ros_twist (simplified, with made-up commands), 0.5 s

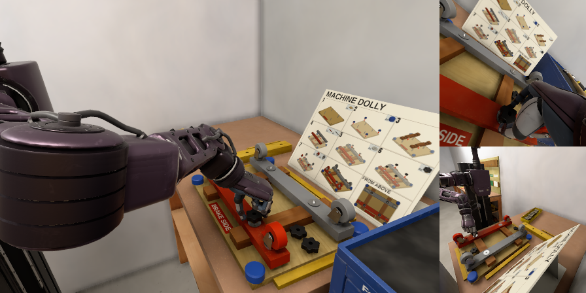R 493 -253 79, 0 0 -100, 97 -23 0, 22, tips 13 14 105, 12 60 106, 5 38 52, -9 36 47, -18 35 43. Base. Camera 288 -640 435, 30 86 -41, 93 -36 -7

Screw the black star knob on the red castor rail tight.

twist: {linear: {x: -0.016, y: 0.004, z: 0.000}, angular: {x: 0.00, y: 0.00, z: 0.00}}
gripper: {position: 0.040}
thumb: {thumb_x: -0.002, thumb_y: -0.019, thumb_z: 0.000}
index: {index_x: 0.000, index_y: 0.029, index_z: 0.001}
middle: {middle_x: 0.000, middle_y: -0.003, middle_z: 0.017}
ring: {ring_x: 0.000, ring_y: -0.003, ring_z: 0.009}
little: {little_x: 0.001, little_y: -0.006, little_z: 0.010}
cmd_vel: {linear: {x: 0.000, y: 0.000}, angular: {z: 0.000}}
